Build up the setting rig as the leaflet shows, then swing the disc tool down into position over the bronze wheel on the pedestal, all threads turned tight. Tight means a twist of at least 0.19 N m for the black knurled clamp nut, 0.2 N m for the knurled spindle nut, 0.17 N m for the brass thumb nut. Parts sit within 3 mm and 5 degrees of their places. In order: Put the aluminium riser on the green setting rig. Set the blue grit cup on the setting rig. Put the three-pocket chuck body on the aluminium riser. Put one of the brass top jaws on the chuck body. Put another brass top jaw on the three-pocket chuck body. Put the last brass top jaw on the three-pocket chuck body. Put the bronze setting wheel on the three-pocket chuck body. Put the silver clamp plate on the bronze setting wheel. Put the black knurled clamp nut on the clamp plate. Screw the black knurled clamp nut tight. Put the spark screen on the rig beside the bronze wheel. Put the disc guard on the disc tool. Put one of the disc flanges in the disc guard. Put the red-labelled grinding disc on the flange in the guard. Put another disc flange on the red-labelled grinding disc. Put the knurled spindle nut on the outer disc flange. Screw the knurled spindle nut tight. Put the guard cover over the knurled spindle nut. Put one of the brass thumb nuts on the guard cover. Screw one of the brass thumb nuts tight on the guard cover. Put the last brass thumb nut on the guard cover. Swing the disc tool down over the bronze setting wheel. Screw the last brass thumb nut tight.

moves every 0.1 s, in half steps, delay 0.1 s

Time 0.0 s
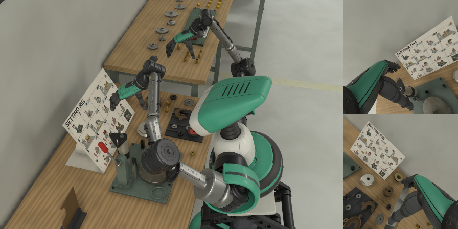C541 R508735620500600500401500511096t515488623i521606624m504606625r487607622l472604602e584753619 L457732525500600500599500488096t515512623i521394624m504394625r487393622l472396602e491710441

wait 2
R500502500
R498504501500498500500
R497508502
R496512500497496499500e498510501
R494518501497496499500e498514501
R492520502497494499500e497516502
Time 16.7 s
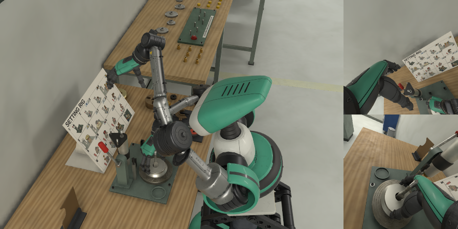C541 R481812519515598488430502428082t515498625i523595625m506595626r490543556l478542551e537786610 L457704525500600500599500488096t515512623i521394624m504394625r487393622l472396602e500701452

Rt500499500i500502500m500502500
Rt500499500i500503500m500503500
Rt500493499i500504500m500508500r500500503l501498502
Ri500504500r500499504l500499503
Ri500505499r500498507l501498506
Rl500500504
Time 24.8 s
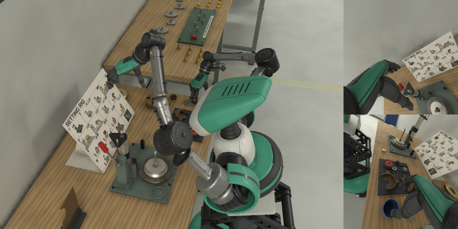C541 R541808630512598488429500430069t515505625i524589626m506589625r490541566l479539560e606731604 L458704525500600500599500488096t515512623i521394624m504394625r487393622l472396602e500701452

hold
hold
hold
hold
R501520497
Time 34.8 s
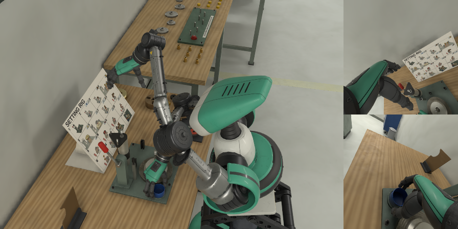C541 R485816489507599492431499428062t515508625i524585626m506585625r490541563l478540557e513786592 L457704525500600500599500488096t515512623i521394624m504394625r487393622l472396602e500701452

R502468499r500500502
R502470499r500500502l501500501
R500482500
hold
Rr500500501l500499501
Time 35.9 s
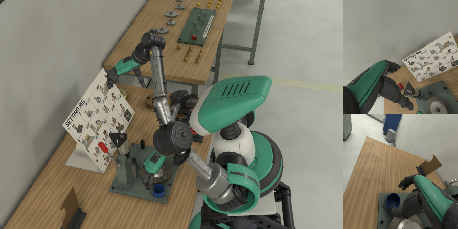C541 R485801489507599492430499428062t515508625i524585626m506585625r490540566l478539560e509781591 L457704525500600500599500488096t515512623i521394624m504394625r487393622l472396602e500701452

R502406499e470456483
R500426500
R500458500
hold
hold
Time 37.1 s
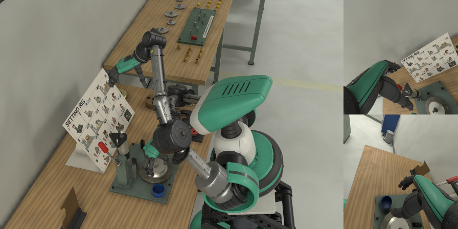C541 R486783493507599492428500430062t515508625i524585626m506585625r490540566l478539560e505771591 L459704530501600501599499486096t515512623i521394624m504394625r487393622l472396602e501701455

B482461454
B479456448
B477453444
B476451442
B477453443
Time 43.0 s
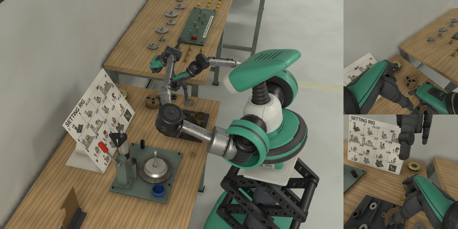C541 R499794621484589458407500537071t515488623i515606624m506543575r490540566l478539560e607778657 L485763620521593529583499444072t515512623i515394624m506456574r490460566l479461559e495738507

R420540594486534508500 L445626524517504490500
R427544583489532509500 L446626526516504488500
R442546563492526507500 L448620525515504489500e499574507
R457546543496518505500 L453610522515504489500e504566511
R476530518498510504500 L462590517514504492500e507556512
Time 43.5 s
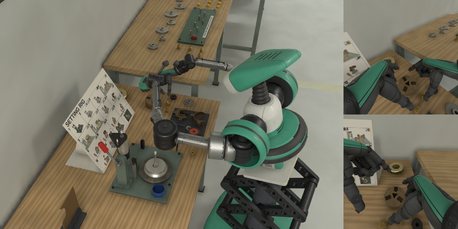C541 R482803641469584455419501558071t515488623i515606624m506543575r490540566l478539560e601782654 L474791626530587539580499441072t515512623i515394624m506456574r490460566l479461559e493754508

L470572512512502493500
L483540507
R501498497
hold
hold
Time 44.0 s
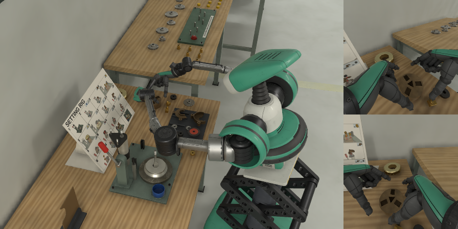C541 R479807644465583456421500562071t515488623i515606624m506543575r490540566l478539560e599784653 L468807629535582545579500439072t515512623i515394624m506456574r490460566l479461559e494764510

hold
hold
hold
hold
L503498501
hold
hold
L500498500
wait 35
R494510494 L506510506
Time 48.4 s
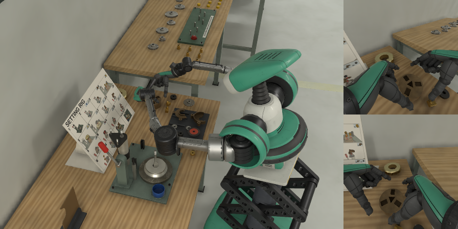C541 R479807644465583456421500562071t515488623i515606624m506543575r490540566l478539560e599784653 L468806629535582545579500439072t515512623i515394624m506456574r490460566l479461559e494764511

R491520489 L512522514
R489526485500498500500 L514530517
R490526487 L513530515501500502500
R494530490 L510530510
R496534493 L506532506
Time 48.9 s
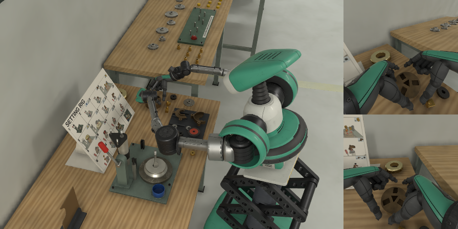C541 R477813641466583456421500561071t515488623i515606624m506543575r490540566l478539560e597786651 L471812632535582545579500439072t515512623i515394624m506456574r490460566l479461559e496766513

R498534497 L502534503
R499532498 L502532503
R499520498 L503520501
L502508499
hold
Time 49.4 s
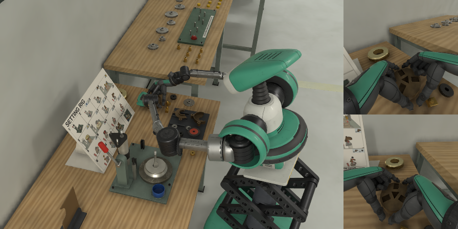C541 R476819640465583456421499561071t515488623i515606624m506543574r490540566l478539560e597789650 L471819633534582546579501439072t515512623i515394624m506456574r490460566l479461559e497770515

Rt500509502i500498501 Lt500497501i500502501
Rt500514502i500492502 Lt500492502i500508502
Rt500517501i500489501 Lt500489501i500512501
R502504499499500498500t500512500i500488501 Lt500488500i500511500
Rt500499500i500489500 Lt500490500i500496499
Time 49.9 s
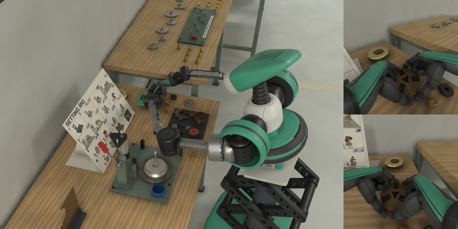C541 R476819640466583456421499561055t515499624i515595625m506544575r490540566l478539560e597789650 L471819633534582546579501439057t515502624i515405626m506456574r490460566l479461559e497770515

Rt500509501i500493501m500500499 Lt500495501i500503501
Rt501525500i501478501m500500497r500500497l501501498 Lt500480502i500521502m500500497r500500497l500500498
Rt502541496i502464498m500500497 Lt502464500i502538500l501500497
Rt502544495i502460497m500500497r500500497l501500497 Lt502459498i502539498m500500497r500500497
R499502498t502544494i502459496m501500497r500500497l500500498 L503506501t502459496i503539497m500500497r500500497l501499497
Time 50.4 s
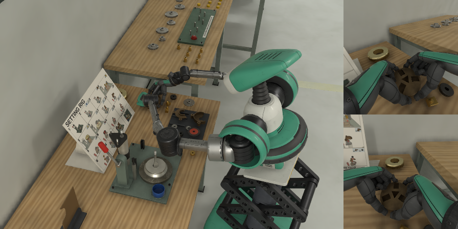C541 R476819640466583456421500561053t515500624i515594625m506544572r490540564l479540558e597789650 L471819633534582545579501439054t515500625i515406626m506456571r490460564l479461557e497770515

R496502498t503544494m501500497r500500497l500500498 L502504503m500500497r500500497
R496496498i503458495m500500497r500500497l500500498 L502498503m500500497r500500497l500500498
R497490499m500500497r500500497l501501498 L504492502m500500497r500500497l500500498
R497484499 L504486502
R499476498m500500497r500501497l500501498e497486506 L504478502m500500497r500499497l500499498e497484499
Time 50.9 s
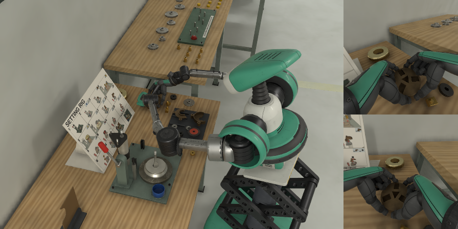C541 R476819640467583456421500561053t513501624i514594625m506544567r490540560l479540554e597788650 L471818633534582545579500439054t514500625i515406626m506455567r490460559l479460554e497770515

R499466498 L504466502
R501456497 L504456500m501500497l500499498
R501462497t507543494m500501498r499501498l500501498
L503476498t506460496m500500498r499499499l500499499
hold
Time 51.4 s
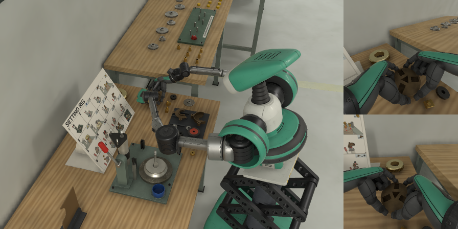C541 R476814640467583456421500561053t512501624i513593625m506545564r490542557l478541552e597786651 L471813633534582545579500439054t513500625i515406626m507455564r490459557l478459551e496767514

Rm500500499r500502499
Lr500498499
R501476486 L505476488
R503454464500498500500 L506454467500498500500
R503436441500496500500 L508436440
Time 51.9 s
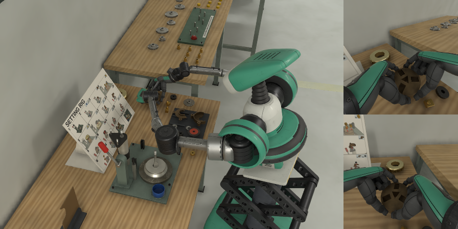C541 R476812639467583456421501561053t513501624i514594625m506545563r490543555l478542551e597786651 L471812632534583545579500439054t513500625i515406626m506455563r490457556l478458551e496766514

R505434424501496502500 L509436423503496501500
R507444415501496502500 L510444416e483474413
R506450414 L509450414502498499500e489474412
R506452414498496501500 L508454413499498498500e496478412
R505454412498496501500 L509454410500498500500e502482411
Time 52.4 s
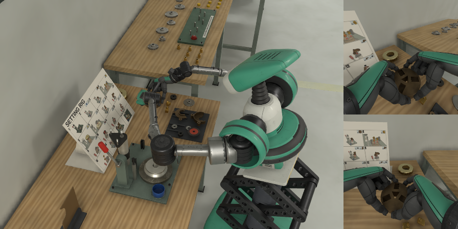C541 R477799618468583455419500558053t513501624i514594625m506545563r490543555l478542551e591784650 L472799611533582546582500442054t513500625i515406626m506455563r490457556l478458551e492759490

R507454411500496500500 L510456409500498500500e508484413
R506456409500496500500 L510458409502498499500t507460496i502539496e513484414
R507458411 L509458410502498499500e519484416
R507460411501498502500 L509462410500498500500e523486415
R507460411501498502500 L509462410500498500500e528488420
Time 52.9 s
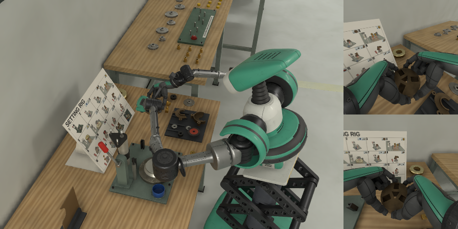C541 R478792598470583454417501556053t513501624i514593625m506545563r490543555l478542551e584783646 L474791591531582547583500444054t513499625i513406626m506455563r490457556l478458551e494756472

R507462411498496501500 L508464408499496498500e534488418
R509462410 L508462408e540488420
R509464410501498502500 L508464408500498500500e544490424
R509464410501498502500 L508466408500498500500e550492426
R507466411t507543493 L508466408500496500500e554490430
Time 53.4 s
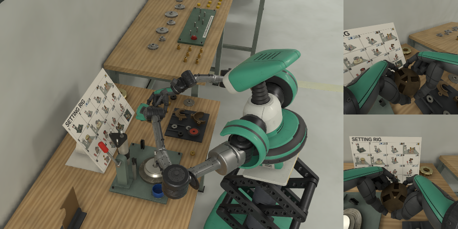C541 R480784576471583453415500553053t513501624i514594625m506545563r490543555l478542551e573782639 L476783568530582548584500446054t514499625i513406626m506455563r490457556l478458551e503754452

R509468410500498500500 L508468408499496498500
R509470410500498500500 L508470408499496498500
R509470410501498502500 L508470408
R509472410499498503500 L509472407500496500500
R509474410498498501500e459476445 L509474407
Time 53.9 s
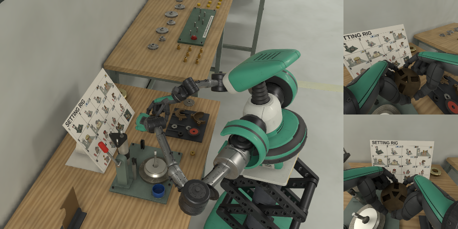C541 R481778553472583453414500551053t514501624i514594625m506545563r490543555l478542551e560778627 L477777545529582549586500449054t514500625i513406626m506455563r490457556l478458551e519752435

R509476410498498501500e462470446 L509476407500496500500
R509478407500498500500e463450452 L509480407499496498500
R509484407500496500500e466430460 L508486406499496498500
R509496414e472424470 L507496415500496500500
R510514428500498500500e481436474 L506514430500496500500
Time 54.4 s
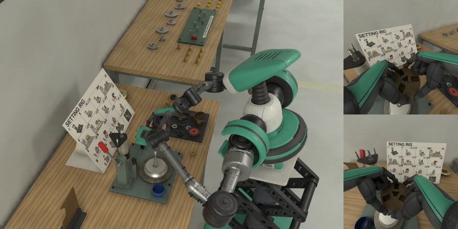C541 R482774530473583452412500548053t513501624i514594625m506545563r490543555l478542551e551768614 L479773522527582550587500451054t514500625i513406626m506455563r490457556l478458551e539752423

R507518452500498500500e490458483 L506518453
R506508478t508543494e496478493 L503508477
hold
hold
hold
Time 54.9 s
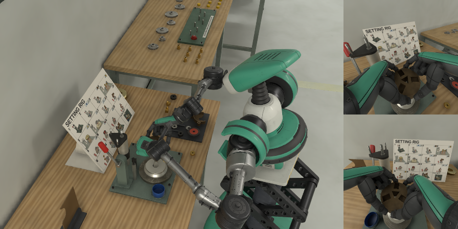C541 R483778522474583451412500547053t514501624i514594625m506545563r490543555l478542551e548759610 L480777514527582550588500452054t513500625i513407626m506455563r490457556l478458551e549753420

R502504503e500496504 L500504504502498499500
R503514505503500501500e502490508 L501514506504498500500t506459496
R503518505e502488508 L502520508
R504516502e501484506 L502518503
R506534499e501482506 L503534501
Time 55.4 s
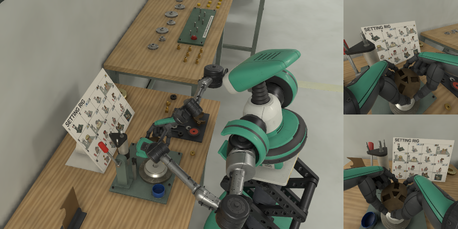C541 R482782523473584452412499547053t514501624i514594625m506545563r490543555l478542551e548757612 L480781515527581551588500452054t513500625i513407626m506455563r490457556l478458551e549753420

R505554497e501492506 L503554501
R503566498e502512503 L503566501
R503566498e502526499 L503566501
R503540498 L503540501
L503512501
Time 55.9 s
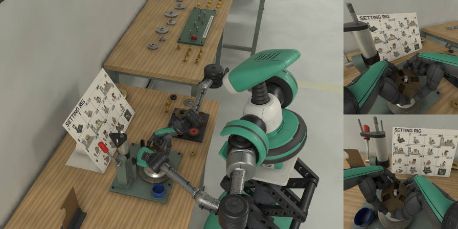C541 R482797523474584453412499547053t514501624i514594625m506545563r490543555l478542551e549759613 L480796515528581551588500452054t512501625i513407626m506455563r490457556l478458551e549752420

hold
hold
hold
R503498498 L503498501498498501500
R504502500 L503502501
R504504500 L503504501
